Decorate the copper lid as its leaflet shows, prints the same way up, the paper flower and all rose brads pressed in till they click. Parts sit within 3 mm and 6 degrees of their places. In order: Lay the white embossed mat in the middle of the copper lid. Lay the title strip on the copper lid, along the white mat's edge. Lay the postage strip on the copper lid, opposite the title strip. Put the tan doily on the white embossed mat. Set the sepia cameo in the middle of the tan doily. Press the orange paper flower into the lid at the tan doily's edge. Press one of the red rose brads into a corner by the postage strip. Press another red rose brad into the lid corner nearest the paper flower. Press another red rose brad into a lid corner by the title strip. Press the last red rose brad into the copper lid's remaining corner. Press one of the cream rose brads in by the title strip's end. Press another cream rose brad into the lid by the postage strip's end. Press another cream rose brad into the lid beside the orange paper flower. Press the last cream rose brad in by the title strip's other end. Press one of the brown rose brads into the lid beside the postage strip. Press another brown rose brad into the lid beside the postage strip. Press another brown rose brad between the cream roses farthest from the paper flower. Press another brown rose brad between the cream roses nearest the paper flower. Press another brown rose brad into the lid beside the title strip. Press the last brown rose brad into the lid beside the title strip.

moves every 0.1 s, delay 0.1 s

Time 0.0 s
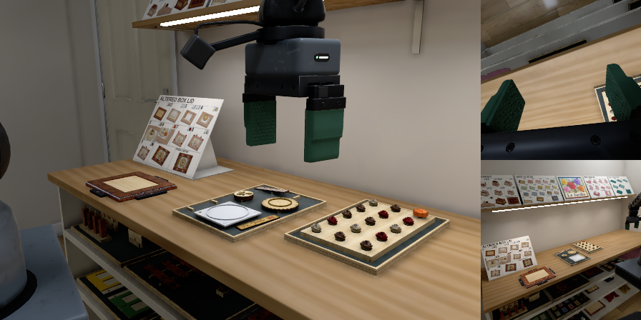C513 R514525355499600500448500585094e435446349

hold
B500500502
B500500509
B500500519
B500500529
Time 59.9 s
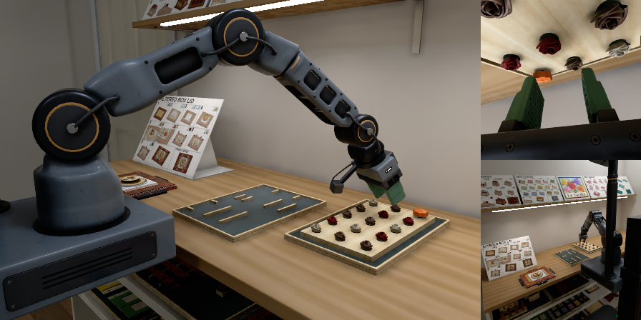C513 R596578468551584520463500593046e500492435

R528499488501497497500
R515499494
hold
hold
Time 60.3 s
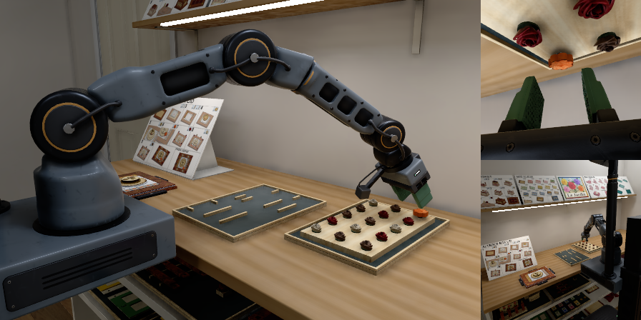C513 R602578466552583522462500592046e504498433

hold
R506503502500504500500
R512506504500508500500
R515509506500510500500
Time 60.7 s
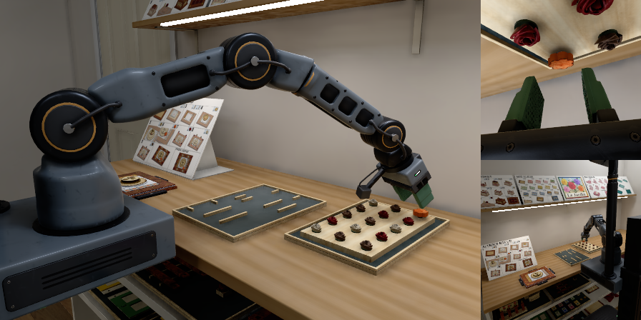C513 R604579467553583519467500594046e504502434

R514508506500509500500
R511509504500507500500
R508510502500505499500
R504510501500503499500
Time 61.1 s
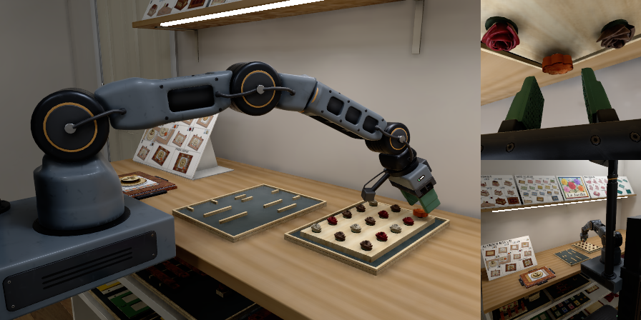C513 R609583469555583513477500597046e506513436

R501508501
hold
R500501500
R500500500500500500482
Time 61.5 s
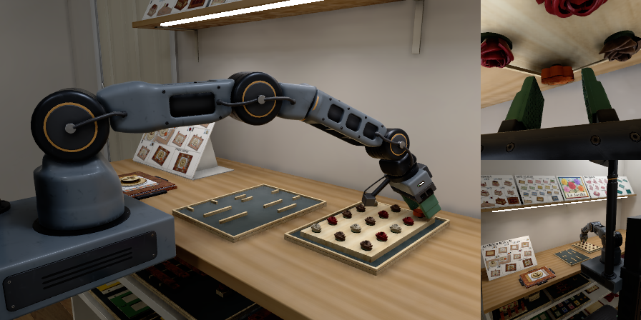C513 R609586469555582512478500598046e506515436

hold
hold
hold
hold
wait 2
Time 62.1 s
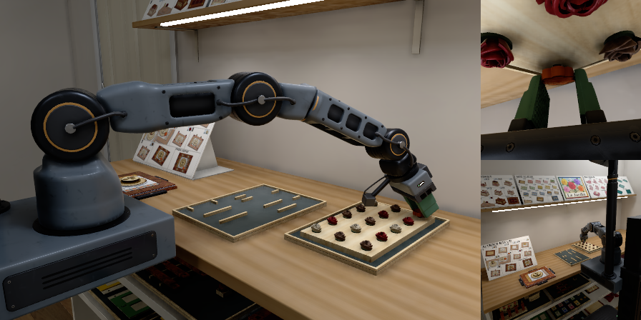C513 R609586469555582512478500598032e506516436

hold
R500498500500500500496
R500489500
R498480501
R486479504500502500500
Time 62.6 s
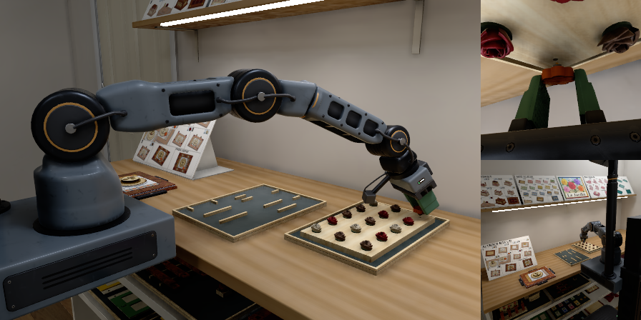C513 R609581469556582512478500598031e506512436

R473485509500504500500
R460492515500505500500
R452498517500506501500
R449500518500506501500
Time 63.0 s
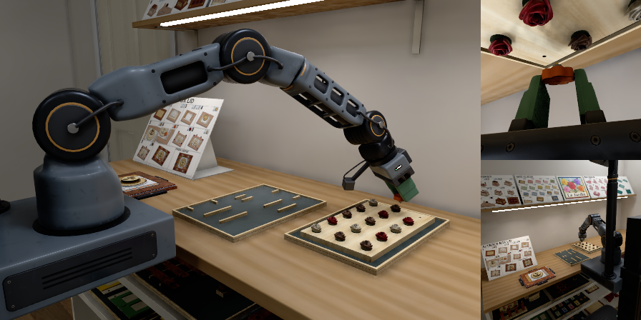C513 R593577474557582508485500599031e498492440

R449501518500507501500
R448501519500507500500
R448501519500507500500
R449501518500507500500
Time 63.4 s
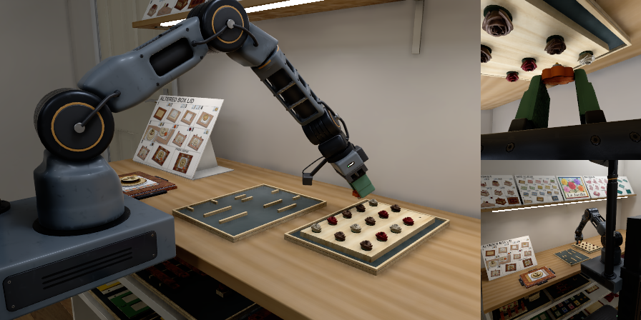C513 R571577482557582503495500600031e488480446

R449501518499507501500
R449501518499507501500
R448501518500507500500
R449501518500507500500
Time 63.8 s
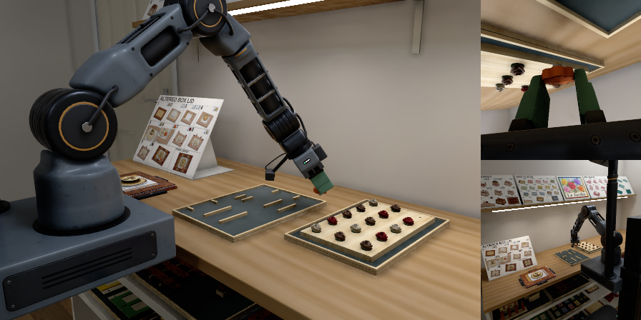C513 R548577489557582497505500600031e477473452

R449501519500507500500
R449501519500507501500
R448501518500507501500
R449500518500507500500
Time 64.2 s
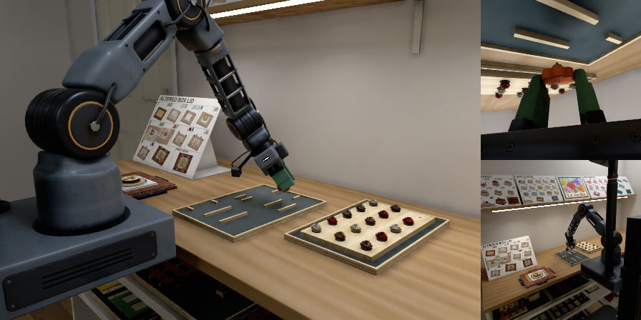C513 R523577497556582490516500599031e467470458

R449501519500507500500
R449501519499507501500
R448501519499507501500
R448501519500507500500
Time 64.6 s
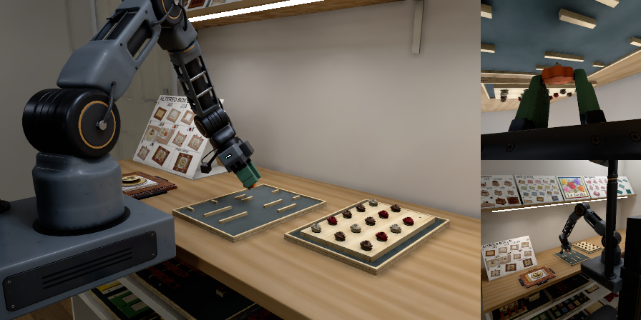C513 R504577504555582485525501597031e455469463

R448501519500507500500
R449500519500507501500
R449501519500507501500
R448501519500507500500
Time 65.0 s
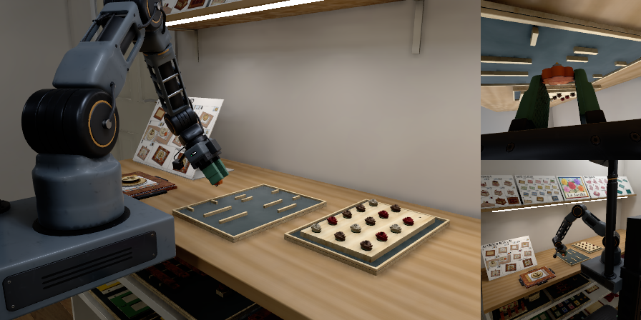C513 R482577511554582480535500594031e444471468

R448501519500507500500
R448501518500507501500
R448501518500507501500
R448501519500507501500
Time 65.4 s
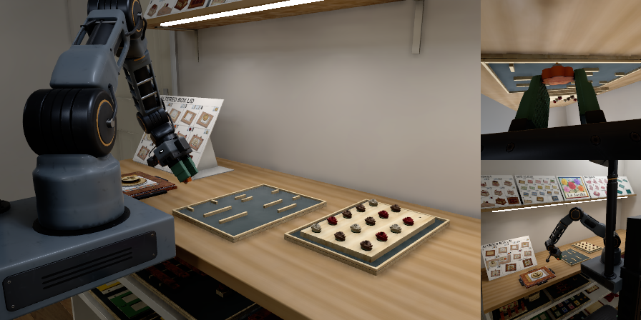C513 R459577519552582474544500590031e433475473

R448501519500507500500
R448501519500507500500
R449501519500507501500
R449501518500507501500
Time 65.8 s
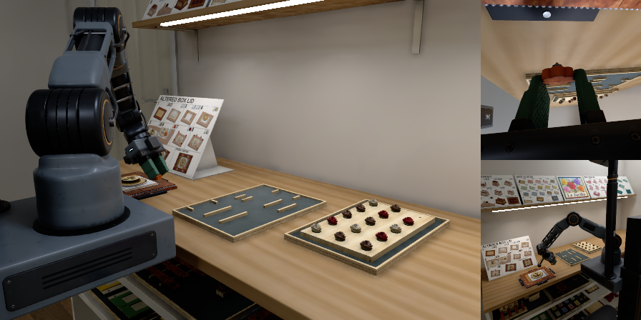C513 R437577527549581469553500585031e422483478

R450501518500506500500
R455502516500506500500
R463504513500505501500
R476509509500503501500
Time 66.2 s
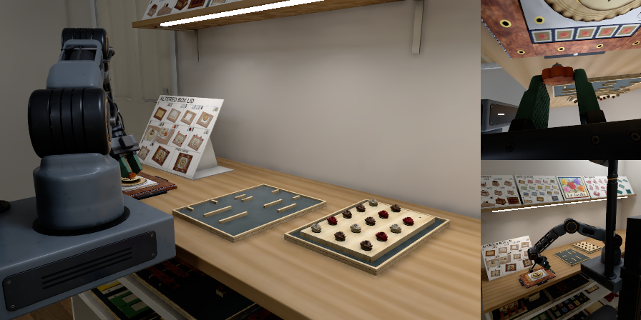C513 R417578533546581465560500580031e413493481

R487511505500502500500
R495508502
hold
hold
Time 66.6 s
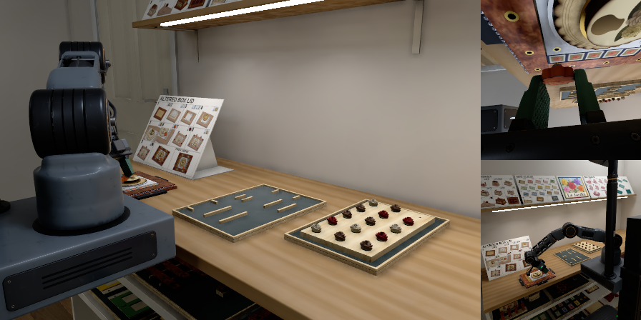C513 R414581535545581464562500579031e412498482

R501500500
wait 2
R500505500499500500500
R500510500498501501500
R501511501
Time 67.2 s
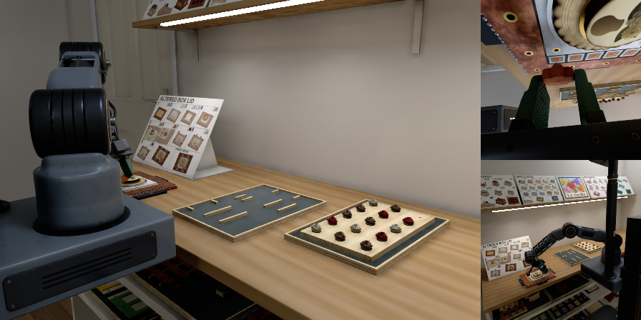C513 R414583535545581463562501578031e412500483

R501508501
R500506500
R500505500
R500503500
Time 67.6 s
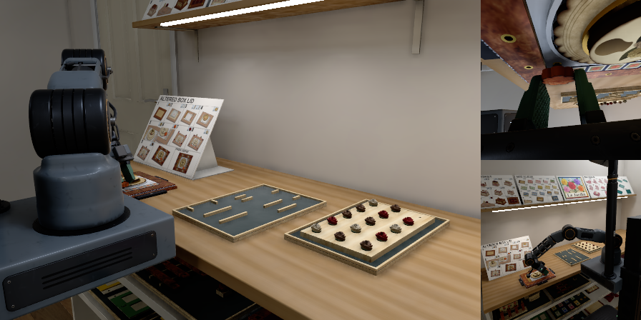C513 R414586535544581462563502578031e412502484

hold
hold
R500502499500500500490
hold
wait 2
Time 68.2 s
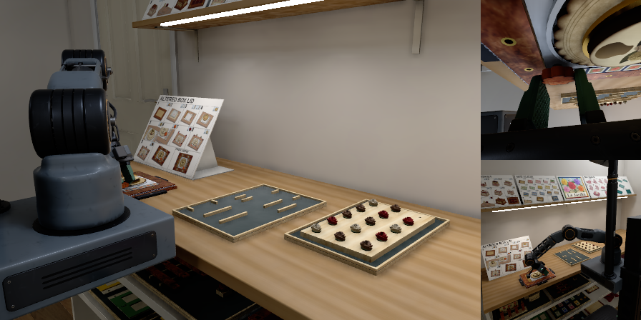C513 R414586535544581462563502578031e412502484

hold
hold
R501506499
R501509499
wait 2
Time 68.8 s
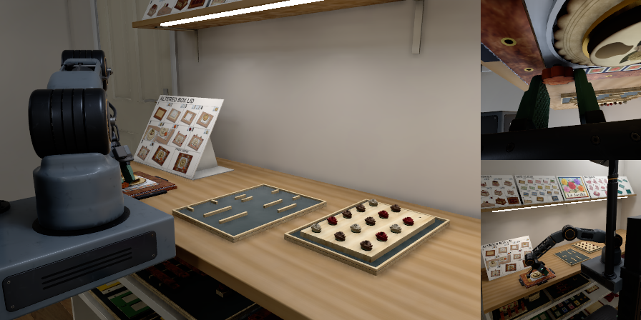C513 R414586535544581462563502578031e412502484

R501511499
R501512499
hold
R501512499499500500500
hold
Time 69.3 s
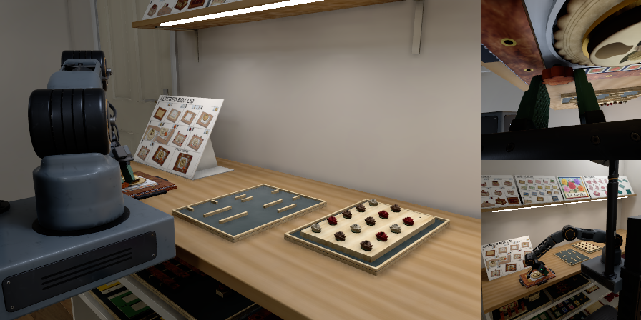C513 R414586535545581462563502578031e412503484

hold
R501506499
R500501499499500500511
hold
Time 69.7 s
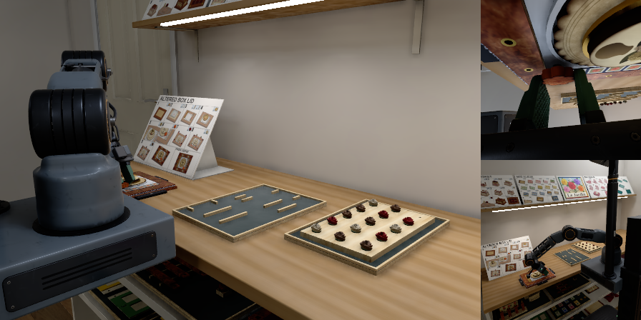C513 R414586535545581462563502578031e412502484

R500500499
hold
R501498500
R501490500
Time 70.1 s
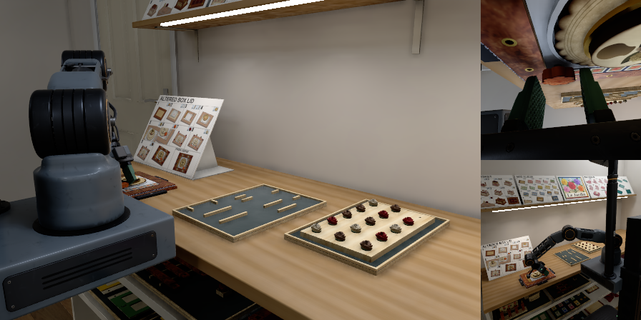C513 R414586535545581461563502578042e412502484

R502482499
R512483494501497501500
R525490487502493502488
R537496480503491504500
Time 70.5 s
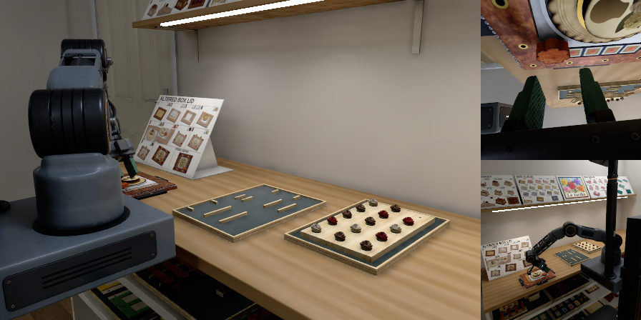C513 R419580532545582465559502581042e415492481

R543499477503489505500
R546500476503488505500
R546501475503489505500
R546501475503489505500
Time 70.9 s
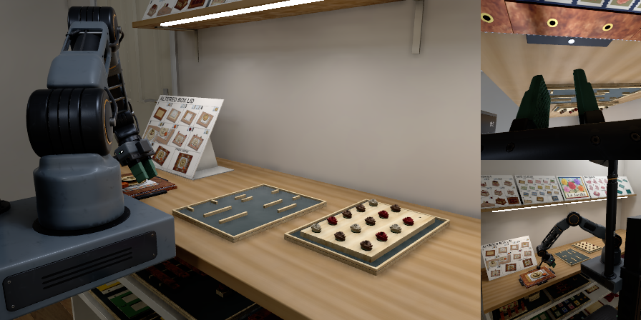C513 R439580522543587476544502590030e425477474

R546501475503488505500
R545500475502488505500
R545500475502489505500
R545501475502489505500
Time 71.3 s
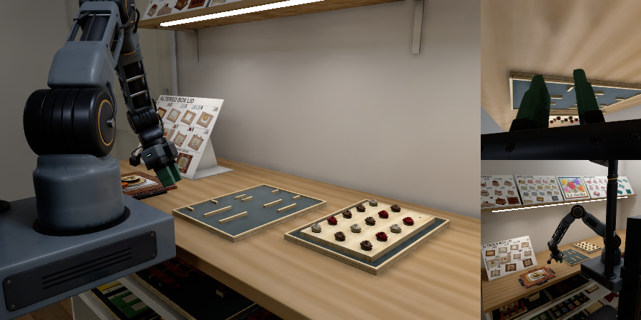C513 R461581510538592488526502597030e436468466

R546501475501488505500
R546501475501488505500
R545501475501488506500
R545501474500489506500
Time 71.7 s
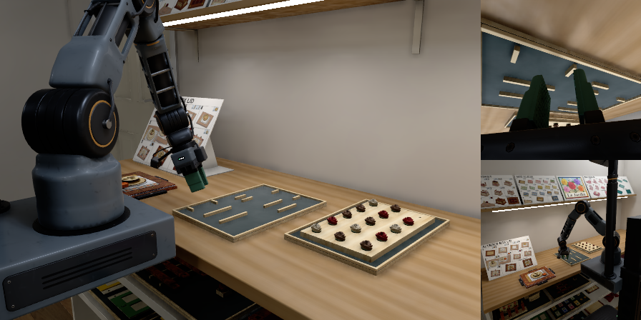C513 R478581501532595495510502600030e448463459

R545500474500489505500
R545500475500488505500
R545501475500488506500
R545501474500488506500
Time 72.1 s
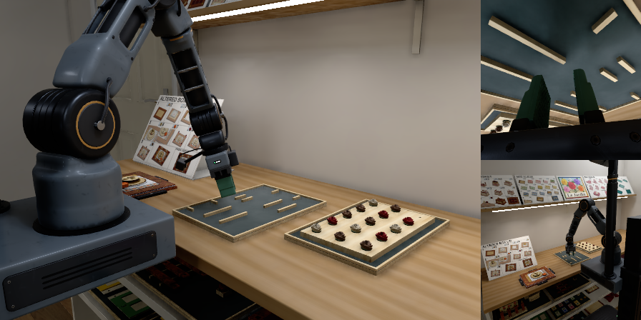C513 R498581490524597500493502600030e460462452

R545501474500488505500
R545500474499488505500
R545500474498488505500
R545501474498488506500
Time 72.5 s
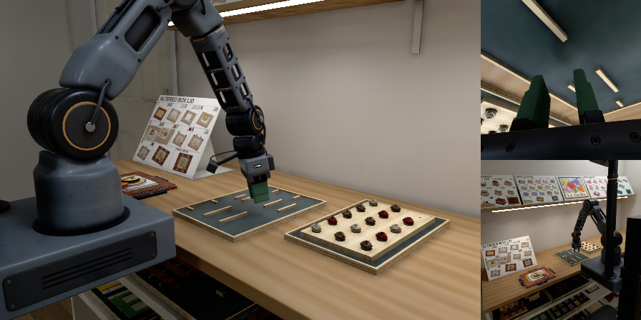C513 R517582479515599503476501597030e472464445

R545501474498488506500
R545501474498488505500
R545501474498488505500
R543501475498488505500
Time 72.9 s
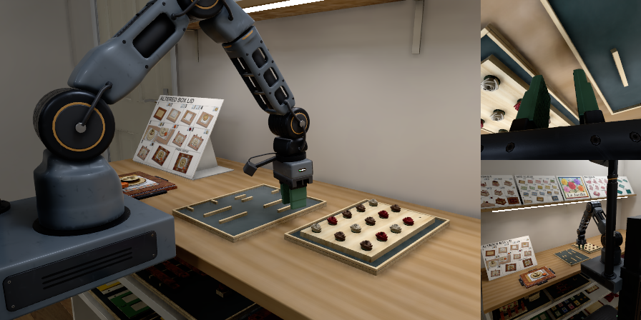C513 R537582468505600502459500591030e483470439

R540501476498489504500
R533500480498491503500
R525500485498494502500
R513500492499497501500
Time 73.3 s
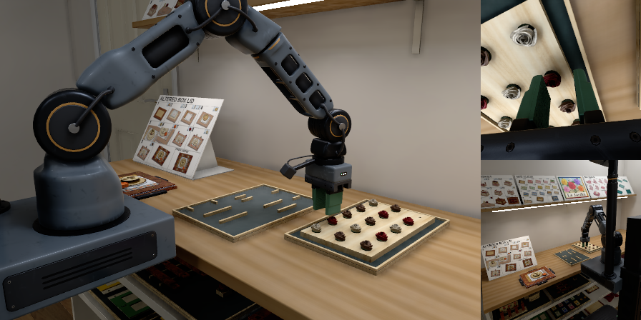C513 R551582460499600500447499585030e492478435

R504500498
hold
hold
R500509500
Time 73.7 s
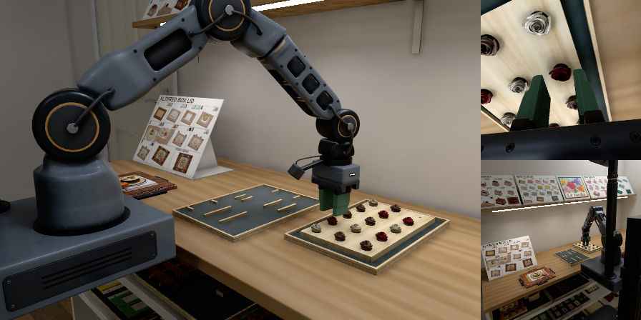C513 R552582460499600500446499584030e492478435

R500517500
R500517500
R500511500
hold
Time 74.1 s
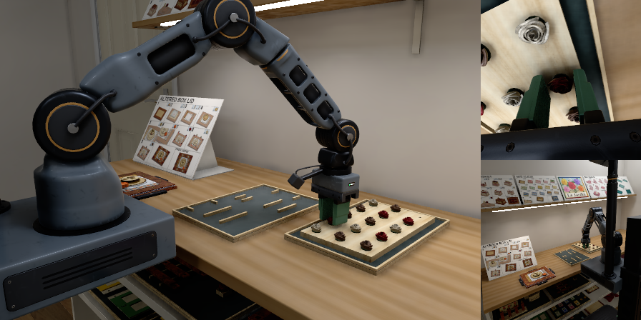C513 R552589459499600500446500584030e494482436

hold
R500500500
R500500500500500500484
hold
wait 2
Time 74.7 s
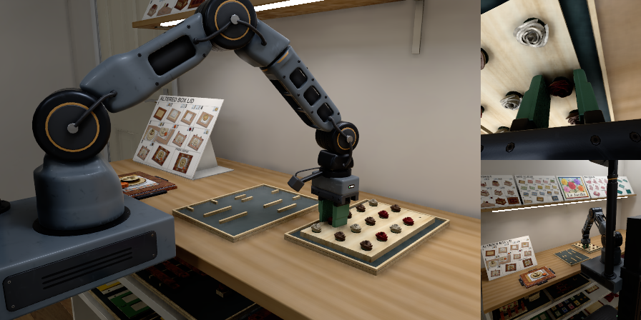C513 R552589459499600500446500584021e494482436

hold
hold
R500494500
R500483500
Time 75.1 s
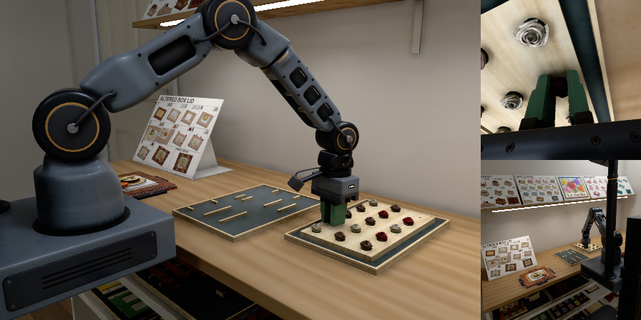C513 R552588459499600500446500584017e494481436

R494478505500500500496
R484482513
R473489522
R465495529
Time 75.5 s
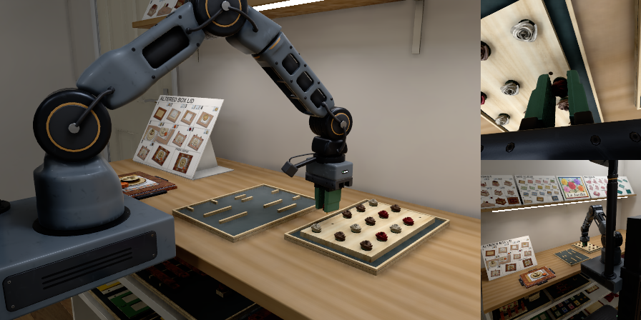C513 R546581465500600500446500584017e488475437

R461499533
R460500534
R459500534
R459500534
